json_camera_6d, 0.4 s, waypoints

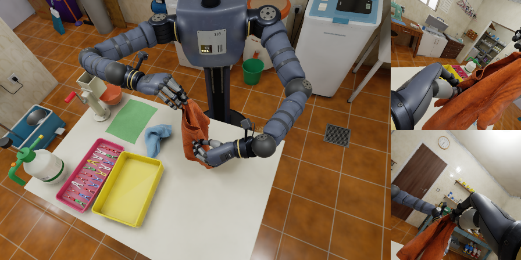R -35 -92 685, 75 58 32, 51 -19 -84, 0, tips 15 43 123, 22 48 125, 7 51 126, -13 47 121, -27 49 110. L 5 47 785, -65 -30 70, 68 -64 36, 0, tips 15 -38 126, 21 -51 126, 6 -50 126, -13 -47 122, -28 -49 109. Base. Camera 1879, -12 -53 -84
{"right": {"position": [-0.035, -0.092, 0.685], "rotation": [0.424, -0.792, 0.438, 0.510, -0.191, -0.839], "gripper": 0.000, "thumb": [0.015, 0.043, 0.123], "index": [0.022, 0.048, 0.125], "middle": [0.007, 0.051, 0.126], "ring": [-0.013, 0.047, 0.121], "little": [-0.027, 0.049, 0.110]}, "left": {"position": [0.005, 0.047, 0.785], "rotation": [-0.343, -0.703, -0.623, 0.677, -0.645, 0.356], "gripper": 0.000, "thumb": [0.015, -0.038, 0.126], "index": [0.021, -0.051, 0.126], "middle": [0.006, -0.050, 0.126], "ring": [-0.013, -0.047, 0.122], "little": [-0.028, -0.049, 0.109]}, "base": [0.000, 0.000, 0.000]}

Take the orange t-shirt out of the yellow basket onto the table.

{"right": {"position": [-0.042, -0.093, 0.688], "rotation": [0.424, -0.792, 0.439, 0.510, -0.192, -0.839], "gripper": 0.000, "thumb": [0.020, 0.074, 0.106], "index": [0.019, 0.030, 0.115], "middle": [0.005, 0.039, 0.120], "ring": [-0.013, 0.047, 0.122], "little": [-0.027, 0.049, 0.110]}, "left": {"position": [0.020, 0.037, 0.766], "rotation": [-0.463, -0.755, -0.465, 0.607, -0.652, 0.454], "gripper": 0.000, "thumb": [0.020, -0.078, 0.105], "index": [0.019, -0.030, 0.116], "middle": [0.005, -0.040, 0.120], "ring": [-0.013, -0.047, 0.122], "little": [-0.028, -0.049, 0.109]}, "base": [0.000, 0.000, 0.000]}
